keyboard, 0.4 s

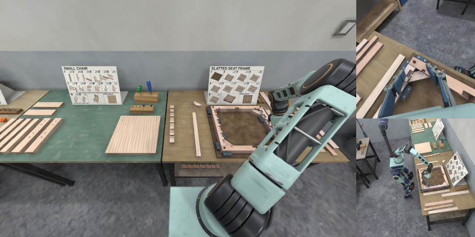R 607 600 363, 40 83 -39, -71 1 -71, 68. Base. Head 0 49. Camera 688, 0 75 66, 100 0 0

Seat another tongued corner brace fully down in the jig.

> a2 r9 w3 i11 e15 l1 x28
